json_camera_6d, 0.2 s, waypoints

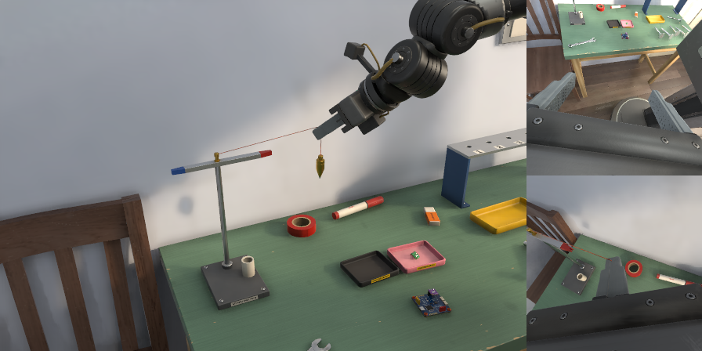R 105 -80 916, -61 40 69, 56 -39 73, 0. L 187 166 191, 5 15 99, 100 1 -5, 110. Camera 599, -5 -89 -45
{"right": {"position": [0.105, -0.080, 0.916], "rotation": [-0.558, -0.830, -0.015, 0.563, -0.392, 0.727], "gripper": 0.000}, "left": {"position": [0.187, 0.166, 0.191], "rotation": [0.013, -0.989, 0.147, 0.999, 0.006, -0.052], "gripper": 0.110}}

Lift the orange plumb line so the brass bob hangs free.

{"right": {"position": [0.106, -0.080, 0.916], "rotation": [-0.557, -0.830, -0.015, 0.564, -0.391, 0.727], "gripper": 0.000}, "left": {"position": [0.188, 0.166, 0.191], "rotation": [0.014, -0.989, 0.147, 0.999, 0.006, -0.052], "gripper": 0.110}}
